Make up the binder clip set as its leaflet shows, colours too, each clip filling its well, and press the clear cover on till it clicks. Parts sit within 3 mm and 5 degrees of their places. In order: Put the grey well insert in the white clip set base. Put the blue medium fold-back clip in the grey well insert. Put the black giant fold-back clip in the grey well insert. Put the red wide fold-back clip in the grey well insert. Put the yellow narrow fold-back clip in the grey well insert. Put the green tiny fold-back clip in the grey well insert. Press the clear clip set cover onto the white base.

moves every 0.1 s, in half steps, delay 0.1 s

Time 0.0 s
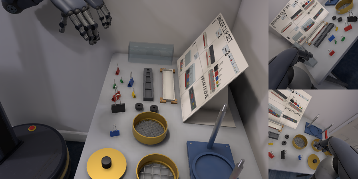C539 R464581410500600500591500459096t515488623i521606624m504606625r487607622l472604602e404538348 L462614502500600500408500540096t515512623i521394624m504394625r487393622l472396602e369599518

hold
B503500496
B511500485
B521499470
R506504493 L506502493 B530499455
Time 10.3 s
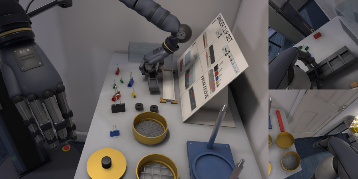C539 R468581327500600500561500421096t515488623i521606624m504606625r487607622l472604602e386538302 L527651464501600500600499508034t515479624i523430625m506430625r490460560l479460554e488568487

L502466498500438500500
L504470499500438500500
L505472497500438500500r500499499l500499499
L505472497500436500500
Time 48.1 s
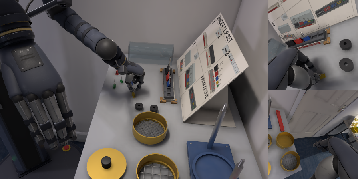C539 R468581327500600500561500421096t515488623i521606624m504606625r487607622l472604602e386538302 L508653436500600500408500460000t515463625i516442626m506457575r490460566l479461559e428591484

Lt500495500i501506499
Lt500495498i501507498m500500499
L502486500500502500500m500500497r500500498l500500498
L506464499500504500500r500500497
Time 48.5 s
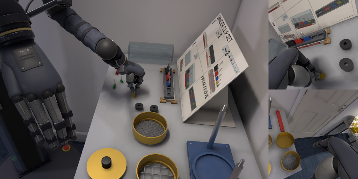C539 R468581327500600500561500421096t515488623i521606624m504606625r487607622l472604602e386538302 L508653436500600500408500460000t515461625i517447626m506456574r490460566l479461559e428591484

L530452503500510498500t501495498m500500497l500500497e534488524
L571454505500522498500m500500497r500500497
L602466510500532498500
L617482509500536498500
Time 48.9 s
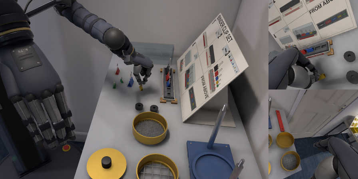C539 R468581327500600500561500421096t515488623i521606624m504606625r487607622l472604602e386538302 L518644437501600500404501472000t515461624i517448626m506456570r490460562l479461556e436589488

L610494510499532496500m500500499r500499499l500499499e591468524
L594500508499526496500
L566508506498518498500
L536520504498510498500
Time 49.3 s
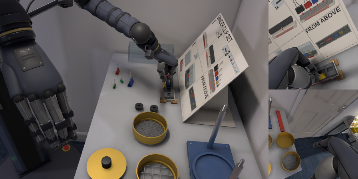C539 R469581328500600500561500421096t515488623i521606624m504606625r487607622l472604602e386538302 L541643439503600500400503494000t515461624i517447626m506456569r490459561l478460555e455582494

L514522501500506498500
L502512500
hold
hold
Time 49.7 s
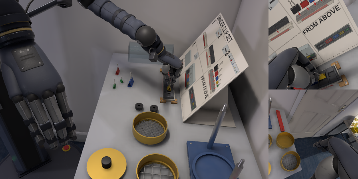C539 R468581327500600500561500421096t515488623i521606624m504606625r487607622l472604602e386538302 L544646440504600500400504498000t515461624i517448626m506456569r490459561l478460555e459582493

hold
hold
L496502499498498491500
L494506501498496483500
L496508501
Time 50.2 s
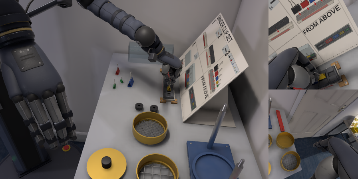C539 R469581327500600500561500421096t515488623i521606624m504606625r487607622l472604602e386538302 L544646440507600499400507497000t515461624i517447626m506456569r490459561l478460555e457583493

L498506500
L500510498500500498500
L502514500
hold
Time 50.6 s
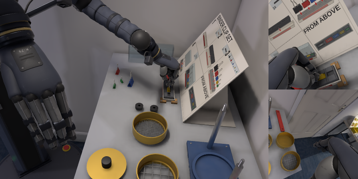C539 R468581327500600500561500421096t515488623i521606624m504606625r487607622l472604602e386538302 L543648440512599499401512496000t515461624i517448626m506456569r490459561l478460555e454585491

L498502500
hold
hold
Lt501496499i501503499
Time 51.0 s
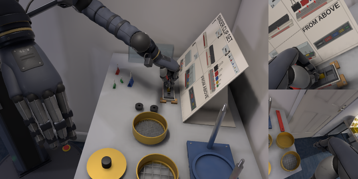C539 R468581327500600500561500421096t515488623i521606624m504606625r487607622l472604602e386538302 L543649440512599499401512496000t515461624i517447626m506456569r490459561l478460555e453585491

Lt500499500i500501500
Lt500501500i500499500
Lt500502500i500498500
Lt500503500i500497500
Lt500504500i499496500
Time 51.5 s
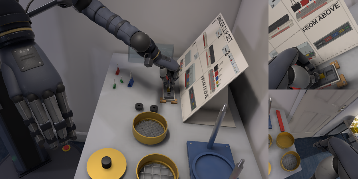C539 R468581327500600500561500421096t515488623i521606624m504606625r487607622l472604602e386538302 L543649440512599499401512496000t515462624i517446626m506456569r490459561l478460555e453585491

Lt500506500i499492500m500500503r500500502l500500502
Lt500504500m500500502l501501503
Lm500500502r500500503
Lt500501500m500500502l501501503
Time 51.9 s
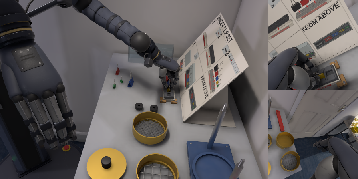C539 R468581327500600500561500421096t515488623i521606624m504606625r487607622l472604602e386538302 L543649440512599499401512496005t515468624i516439626m506456571r490459562l478460557e453585491

Lr500500502l500500502
Lm500500502r500500502
Lm500500502
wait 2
L498476502t500502500i499498499
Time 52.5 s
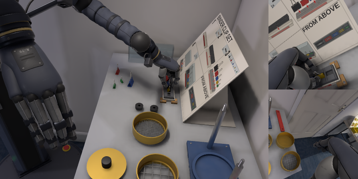C539 R468581327500600500561500421096t515488623i521606624m504606625r487607622l472604602e386538302 L543649440512599499401512496007t515468624i516437626m507456574r490459566l479461560e453585491

L491452504500498500500
L461448518500490502500t500502500e473482529
L425454533501482504500
L402460544501474506500
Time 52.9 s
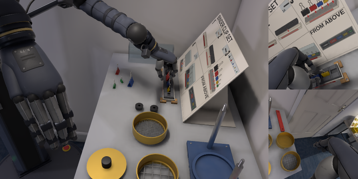C539 R469581327500600500561500421096t515488623i521606624m504606625r487607622l472604602e386538302 L537640442511599500401511491009t515470624i515436625m507456574r490459566l479461560e451583494

L391466548498468508500
L386474551498466508500e397484512
L388484551500466510500e398478508
L397508547500466510500e414472510
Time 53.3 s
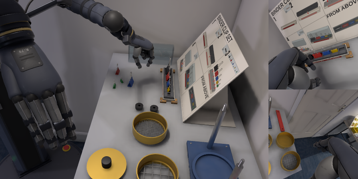C539 R468581327500600500561500421096t515488623i521606624m504606625r487607622l472604602e386538302 L514633453506600501405506468010t515471624i515436625m507456574r490459566l479461560e430580498

L407532543498470508500e444460522
L429550534499476506500e469466522
L452558522499484504500e489482512
L473552512499490504500e506492510
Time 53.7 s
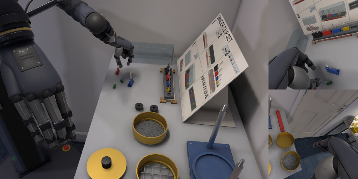C539 R468581327500600500561500421096t515488623i521606624m504606625r487607622l472604602e386538302 L495641461501600500414501450010t515471624i515436625m507456574r490459566l479461560e416573502

L486538507500494502500e509500504
L493520503
hold
hold
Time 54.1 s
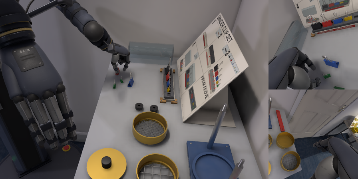C539 R469581327500600500561500421096t515488623i521606624m504606625r487607622l472604602e386538302 L493648462500600500416500446010t515471624i515436625m507456574r490459566l479461560e417572503

L500500500
L500502500
L503510497
L503516495500498500500
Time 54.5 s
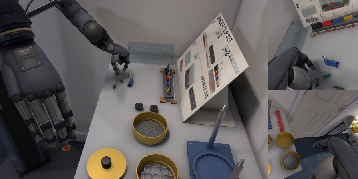C539 R468581327500600500561500421096t515488623i521606624m504606625r487607622l472604602e386538302 L492648462500600500416500447010t515471624i515436625m507456574r490459566l479461560e417572502

L504522493
L504526493500498500500
L506524491500498500500
L506520493
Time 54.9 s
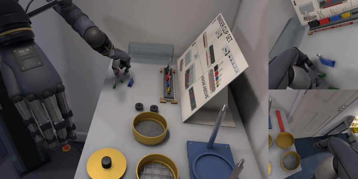C539 R468581327500600500561500421096t515488623i521606624m504606625r487607622l472604602e386538302 L493653460500600500416500445010t515471624i515436625m507456574r490459566l479461560e417576500

hold
L500502498
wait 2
Lt500495500i500503501
Lt500494500
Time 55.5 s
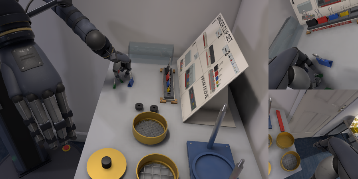C539 R468581327500600500561500421096t515488623i521606624m504606625r487607622l472604602e386538302 L494655459500600500416500445010t515471624i515436625m507456574r490459566l479461560e418578498

Li500505500
Lt500495500i501507500
Lt500495500i501507500
Lt500495500i501506500
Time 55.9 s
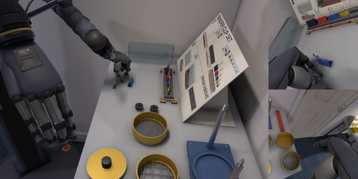C539 R468581327500600500561500421096t515488623i521606624m504606625r487607622l472604602e386538302 L494655459500600500416500445001t515465625i516441626m507456574r490459566l479461560e418578498

Lt500495500i501506499
Lt500498499
Lt501496498i501506498m500500498r500500499l500500499
Lm500500497r500500497l500500497
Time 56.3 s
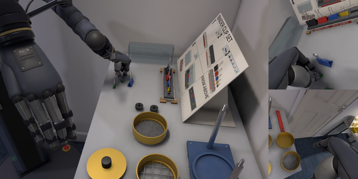C539 R468581327500600500561500421096t515488623i521606624m504606625r487607622l472604602e386538302 L494655459500600500416500445000t515461625i516446626m507456574r490459566l479461560e418578498

L500496500t501494498m500500497
L500476500m500500497r500500497e504490511
L502452500500504500500t500495499m500500497r500499498l501499498e505480522
L507424497500510500500e510470531
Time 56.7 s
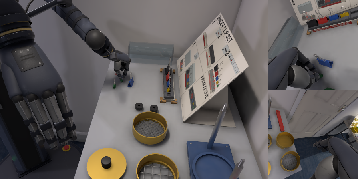C539 R468581327500600500561500421096t515488623i521606624m504606625r487607622l472604602e386538302 L494653459500600500416500445000t515460624i517447626m507456571r490459563l478461557e418577499

L516406491500514500500e521466535
L538404476500520498500e548474531
L562418462500526498500
L584460451500530498500
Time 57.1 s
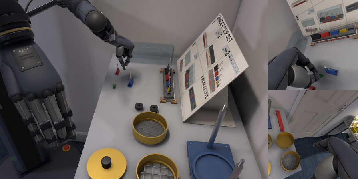C539 R468581328500600500561500421096t515488623i521606624m504606625r487607622l472604602e386538302 L498634457501600500411501454000t515460624i517447626m507456569r490459561l479460555e424570506

L600504444500530498500e609522487
L605530441500530498500
L600542444500530498500
L592544446500526498500
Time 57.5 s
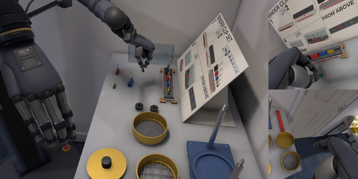C539 R469581327500600500561500421096t515488623i521606624m504606625r487607622l472604602e386538302 L519632445502600500403502476000t515460624i517447626m507456569r490459561l479460555e446574504

L584542451498522498500e578514462
L573538459498518498500
L558536468500512498500
L535536479500508498500
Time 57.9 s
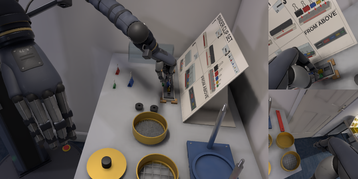C539 R468581327500600500561500421096t515488623i521606624m504606625r487607622l472604602e386538302 L538641435503600500400503493000t515460624i517447626m507456569r490459561l479460555e463577496

L514532491
L500520498498502500500
hold
hold
